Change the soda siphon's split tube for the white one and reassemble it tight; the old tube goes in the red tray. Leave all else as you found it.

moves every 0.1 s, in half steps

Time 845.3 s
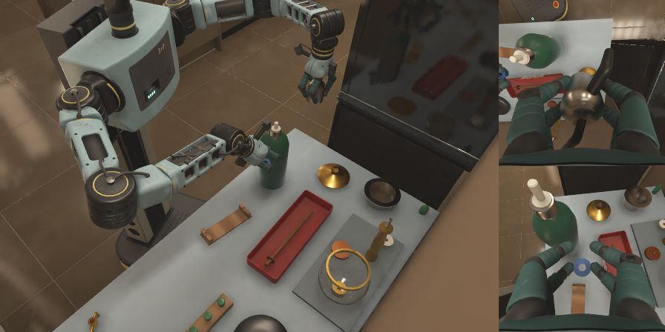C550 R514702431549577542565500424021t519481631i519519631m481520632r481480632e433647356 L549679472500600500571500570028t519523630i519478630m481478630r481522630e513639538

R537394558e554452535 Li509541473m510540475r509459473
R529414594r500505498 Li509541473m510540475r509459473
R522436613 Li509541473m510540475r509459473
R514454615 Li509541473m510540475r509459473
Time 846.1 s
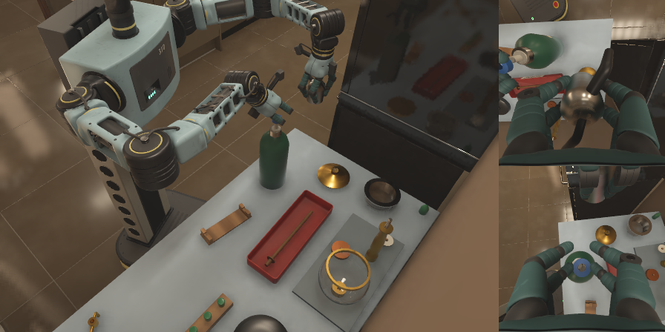C550 R522683457548577542565500424021t519481631i519519631m481520631r481480631e452637371 L550679472500600500571500570028t519523630i519478630m481478630r481522630e513639538

R498514508 Li509541473m510540475r509459473
Rm500494498 Li509541473m510540475r509459473
Rr500507498 Li509541473m510540475r509459473
Li509541473m510540475r509459473
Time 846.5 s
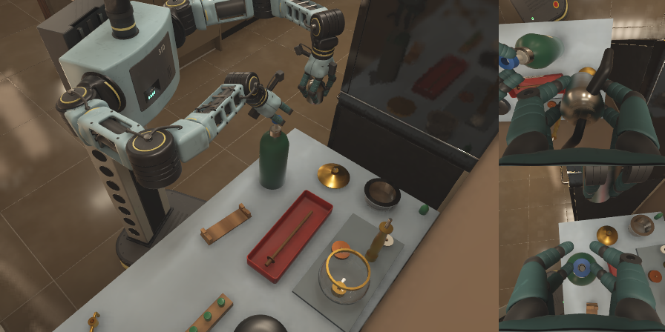C550 R522685458549577542565500424021t519481631i519519631m481519631r481480631e453637371 L549679472500600500571500570028t519523630i519478630m481478630r481522630e513639538

Rm500494499 Li509541473m510540475r509459473
Rm500493499 Li509541473m510540475r509459473
Rr500508498 Li509541473m510540475r509459473
R498504498m500493498 Li509541473m510540475r509459473
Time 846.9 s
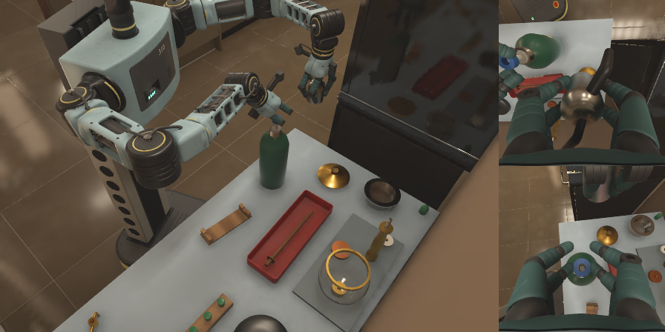C550 R522685458549577542565500424021t519481631i519519631m481519632r481480631e453637371 L549679472500600500571500570028t519523630i519478630m481478630r481522630e513639538

R498508498 Li509541473m510540475r508459473
R498512498 Li509541473m510540475r508459473
R498512498 Li509541473m510540475r508459473
R496512500 Li509541473m510540475r508459473
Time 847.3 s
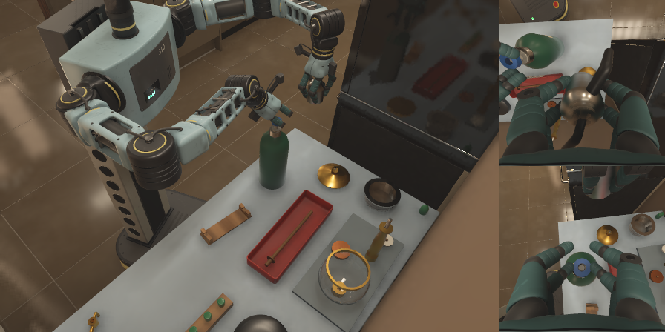C550 R523687457549577542565500424021t519481631i519519631m481519631r481480631e453638371 L549679472500600500571500570028t519523630i519478630m481478630r481522630e513639538

R496512500 Li509541473m510540475r508459473
R496514500r500508498 Li509541473m510540475r508459473
R496514500m500492497r500509497 Li509541473m510540475r508459473
R496514500 Li509541473m510540475r508459473
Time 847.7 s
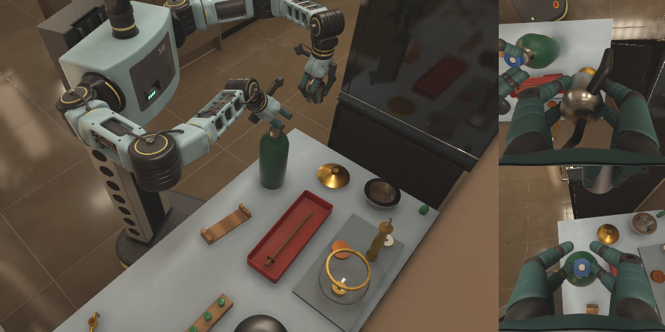C550 R522690457549577542565500424021t519481631i519519631m481519631r481481631e453639371 L549679472500600500571500570028t519523630i519478630m481478630r481522630e513639538

R496514500 Li509541473m510540475r508459473
R496514500 Li509541473m510540475r508459473
R496512498 Li509541473m510540475r508459473
R496512498 Li509541473m510540475r508459473
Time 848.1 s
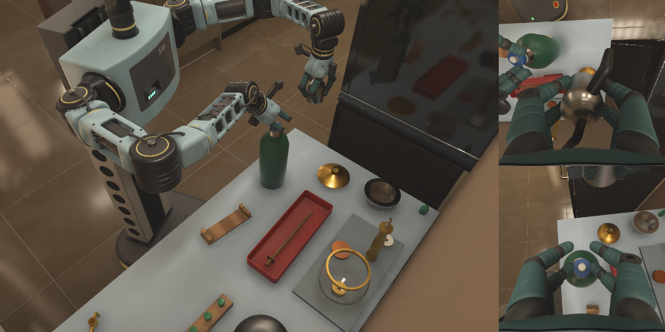C550 R522692457549577542565500424021t519481631i519519631m481520631r481481631e453641371 L549679472500600500571500570028t519523630i519478630m481478630r481522630e513639538

R496510498 Li509541473m510540475r508459473
Rm500491497 Li509541473m510540475r508459473
R498498500 Li509541473m510540475r508459473
R498498500 Li509541473m510540475r508459473
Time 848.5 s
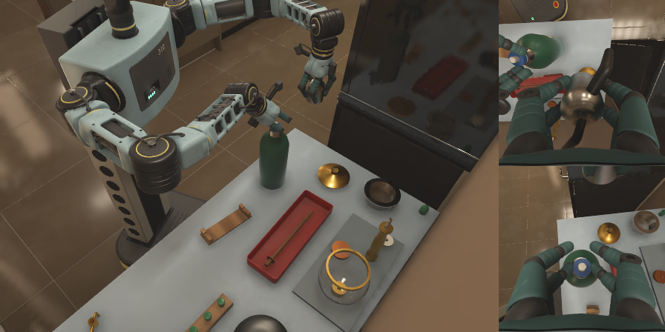C550 R522692457549577542565500424021t519481631i519519631m481520631r481481631e453641371 L549679472500600500571500570028t519523630i519478630m481478630r481522630e513639538

Li509541473m510540475r508459473
Li509541473m510540475r508459473
Li509541473m510540475r508459473
Li509541473m510540475r508459473
Rt500495500i500505500m500495498r500504498 Li509541473m510540475r508459473
Rt500492500i500508500m500500499r500499499 Li509541473m510540475r508459473
Rm500501499r500498499 Li509541473m510540475r508459473
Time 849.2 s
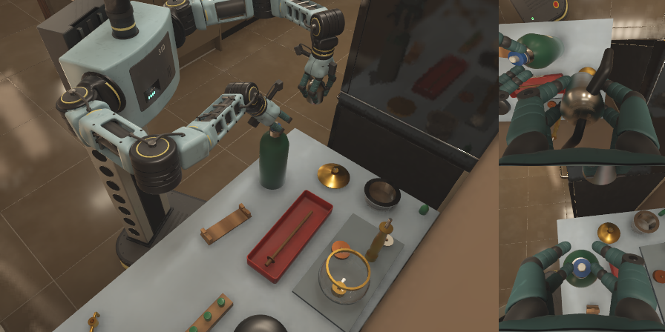C550 R522692457549577542565500424032t519476631i519523631m481520631r481480631e453641371 L549679472500600500571500570028t519523630i519478630m481478630r481522630e513639538

Rm500503499r500497499 Li509541473m510540475r508459473
Rm500503499r500496499 Li509541473m510540475r508459473
Rm500505500r500495500 Li509541473m510540475r508459473
R496496500t500496500i500504500m500508501r500492501 Li509541473m510540475r508459473
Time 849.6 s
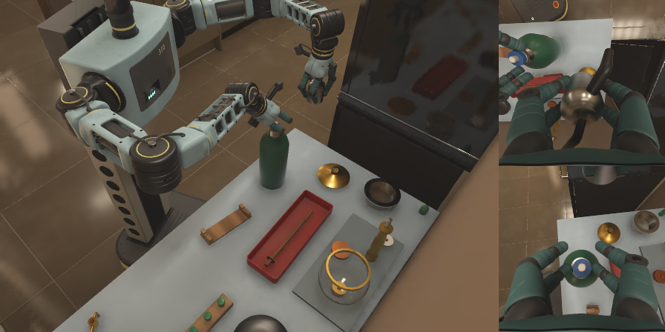C550 R522692457549577542565500424037t519473631i519527631m481524630r481475630e453641371 L549679472500600500571500570028t519523630i519478630m481478630r481522630e513639538

R490486495t500485500i500516500m500519501r500482501 L492496498500506500500i509541473m510540475r508459473
R485478489t500473500i500527500m500529501r500472501 L484494493500512500500i509541473m510540475r508459473
R469488474506500492500t500468500i500534500m500535501r500466501 L475490487500524500500i509541473m510540475r508459473
R454512461515500483500t500476499m500526500r500474500 L465486482500534500500i509541473m510540475r508459473
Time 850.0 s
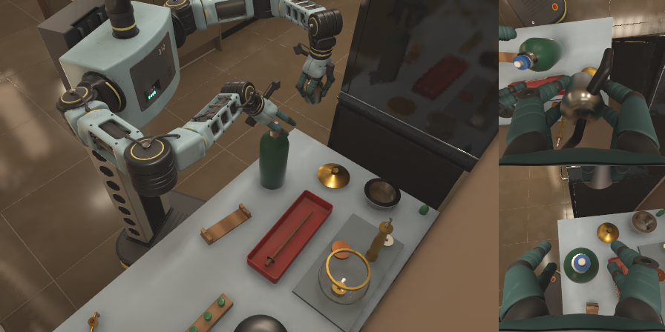C550 R520690456549576542565500424084t519449632i519549632m481549632r481452632e451640369 L548678471500600500575500566028t519523630i519478630m481478630r481522630e513639537

R443548451523500475500t500487499 L457484478500542500500i509541473m510540475r508459473
R439574451528500469500 L453482475500546500500i509541473m510540475r508459473
R439592453530500468500 L455482476500546500500i509541473m510540475r508459473
R440600455530500466500 L455482476500546500500i509541473m510540475r508459473
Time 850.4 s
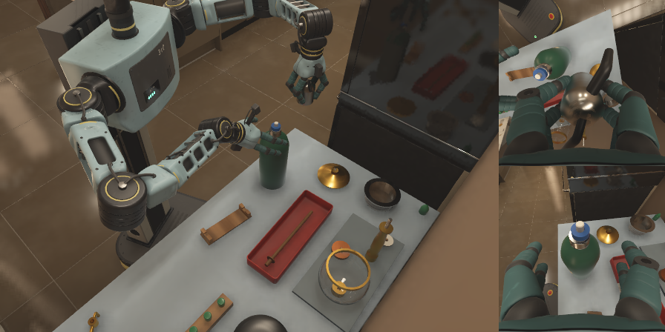C550 R511702447562558553565500424112t519436631i519564631m481563632r481437631e436653357 L540675467500600500590500543028t519523630i519478630m481478630r481522630e513638537

R440602457530500466500 L455484478500546500500i509541473m510540475r508459473
R440602457530500466500 L455486478500546500500i509541473m510540475r508459473
R442598459528500467500 L455490478500548500500i509541473m510540475r508459473
R446592461524498469500 L455494478500548500500i509541473m510540475r508459473
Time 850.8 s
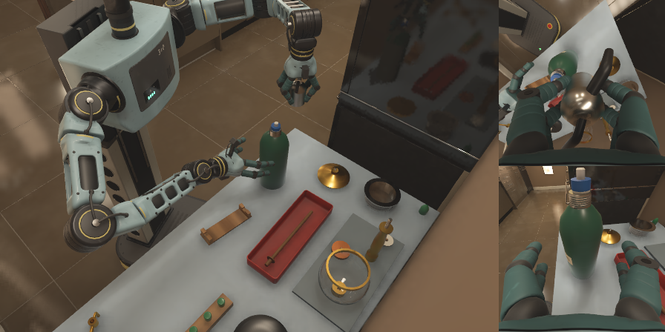C550 R502717441571535561565501424112t519436631i519564631m481563632r481437631e414674355 L533674463500600500599500517028t519523630i519478630m481478630r481522630e513638535

R456576466517500477500 L455500478500548500500i509541473m510540475r508459473
R467558474513500483500 L457506480500546502500i509541473m510540475r508459473
R481534485 L457514480500546502500i509541473m510540475r508459473
L457520480500546502500i509541473m510540475r508459473
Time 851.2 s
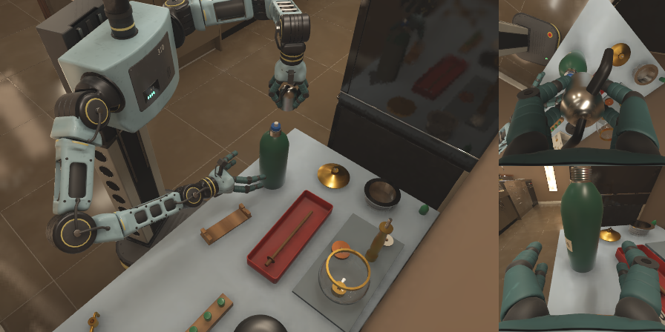C550 R497725436573524564566500425112t519436631i519564631m481564632r481437631e399686360 L526675459500600500600500491028t519523630i519478630m481478630r481522630e514638533

L457526480500544500500i509541473m510540475r508459473
L461528480500540500500i509541473m510540475r508459473
L469526484498532500500i509541473m510540475r508459473
L476520491498522500500i509541473m510540475r508459473
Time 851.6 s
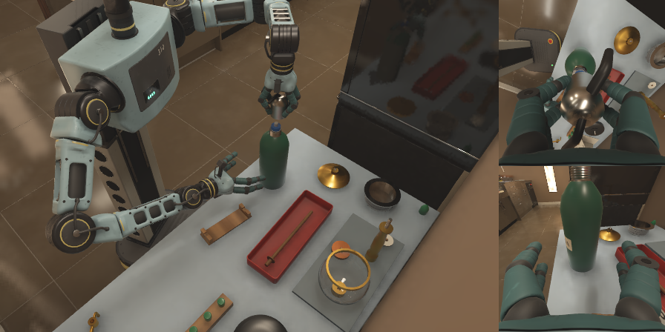C550 R497726436573524564565500424112t519436631i519564631m481564632r481437631e398686360 L521680456500600500595500469028t519523630i519478630m481478630r481522630e514640531

L486510495498514500500i509541473m510540475r508459473
L492504500500506500500i509541473m510540475r508459473
Li509541473m510540475r508459473
Li509541473m510540475r508459473
Li509541473m510540475r508459473
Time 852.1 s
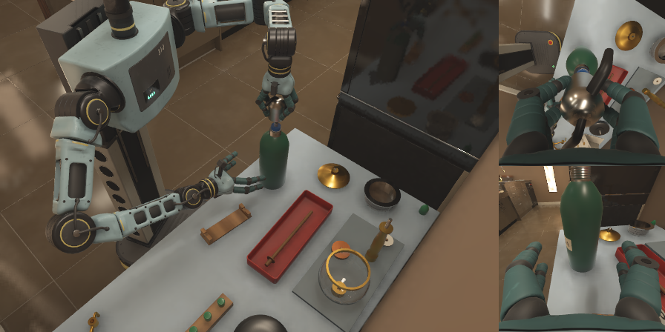C550 R497726436573524564565500424112t519436631i519564631m481564632r481437631e398687360 L520681455500600500594500466028t519523630i519478630m481478630r481522630e514641530

Li509541473m510540475r508459473
Li509541473m510540475r508459473
Li509541473m510540475r508459473
R500500502 L500498504i509541473m510540475r508459473
Li509541473m510540475r508459473
L500498504i509541473m510540475r508459473
Li509541473m510540475r508459473
Li509541473m510540475r508459473
Li509541473m510540475r508459473
Li509541473m510540475r508459473
R504500506 L498500502i509541473m510540475r508459473
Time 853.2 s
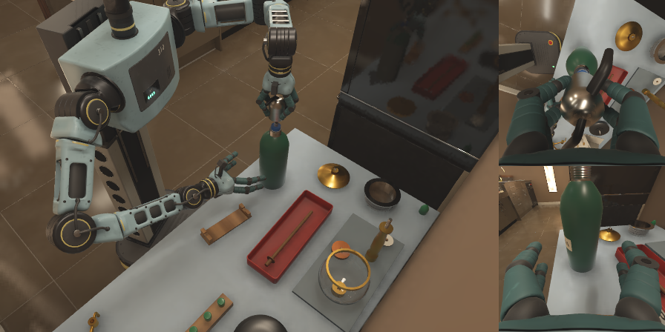C550 R498726436573524564565500424112t519436631i519564631m481564632r481437631e398687361 L520681456500600500594500466028t519523630i519478630m481478630r481522630e514641531

R513504515 L498508502i509541473m510540475r508459473
R530510530 L498518502i509541473m510540475r508459473
R552516547498502500500 L498532502i509541473m510540475r508459473
R565520562 L498544504i509541473m510540475r508459473
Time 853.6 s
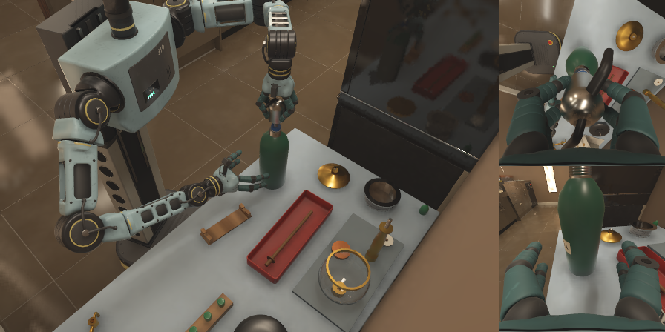C550 R502727440574524563565500424112t519436631i519564631m481564632r481437631e403690363 L520683456500600500594500466028t519523630i519478630m481478630r481522630e514642531

R568522566 L500548504i509541473m511540475r508459473
R567520564 L500546502i509541473m511540475r508459473
R563520560 L498536502i509541473m511540475r508459473
R553518551 L496528502i509541473m511540475r508459473
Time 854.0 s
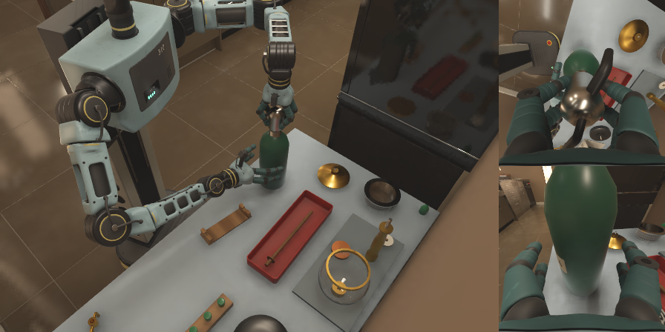C550 R514731450574524563565500424112t519436631i519564631m481564632r481437631e415696370 L520691456500600500594500466028t519523630i519478630m481478630r481522630e514646531

R542514540 L496522502i509541473m511540475r508459473
R527508527 L498516502i509541473m511540475r508459473
Li509541473m511540475r508459473
R504500506 L498502500i509541473m511540475r508459473
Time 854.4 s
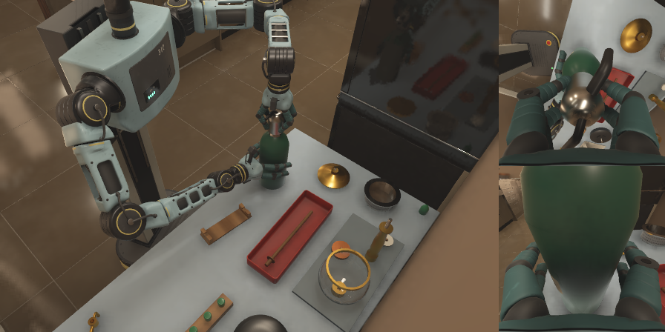C550 R519733456574524563565500424112t519436631i519564631m481564632r481437631e421699375 L520695456500600500594500466028t519523630i519478630m481478630r481522630e514647532

Li509541473m511540475r508459473
Rt500511500i500490500m500490500r500510500 Li509541473m511540475r508459473
Rt500512500i500489500m500489500r500511500 Li509541473m511540475r508459473
Rt500511500i500489500m500490500r500511500 Li509541473m511540475r508459473
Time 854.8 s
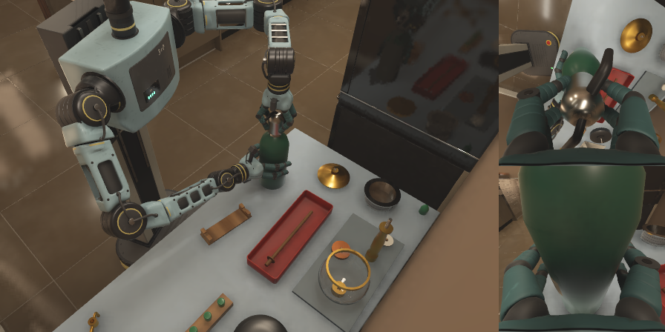C550 R520733456574524563565500424103t519441632i519560632m481559632r481441632e421699375 L520695456500600500594500466028t519523630i519478630m481478630r481522630e514647532

Rt500511499i500490499m500490499r500510499 Li509541473m511540475r508459473
Rt500504500i500491499m500491499r500509499 Li509541473m511540475r508459473
Rt500505501i500493501m500493501r500506501 Li509541473m511540475r508459473
Rt500519501i500472501m500472501r500527501 Li509541473m511540475r508459473
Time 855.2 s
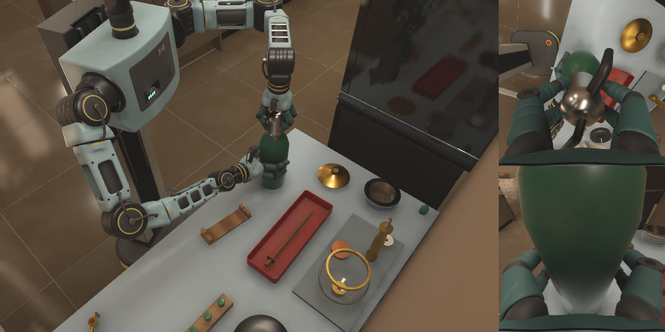C550 R520733456574524563565500424087t519449631i519552631m481552631r481449631e422699375 L520695456500600500594500466028t519523630i519478630m481478630r481522630e514647532

Rt500533498i500452494m500452494r500548494 Li509541473m511540475r508459473
Rt500537495i500445489m500445489r500554488 Li509541473m511540475r508459473
Li509541473m511540475r508459473
Li509541473m511540475r508459473
Li509541473m511540475r508459473
Li509541473m511540475r508459473
Li509541473m511540475r508459473
Li509541473m511540475r508459473
Li509541473m511540475r508459473
R498500498 Li509541473m511540475r508459473
Li509541473m511540475r508459473
Li509541473m511540475r508459473
Li509541473m511540475r508459473
Li509541473m511540475r508459473
Li509541473m511540475r508459473
Li509541473m511540475r508459473
Li509541473m511540475r508459473
L498502500i509541473m511540475r508459473
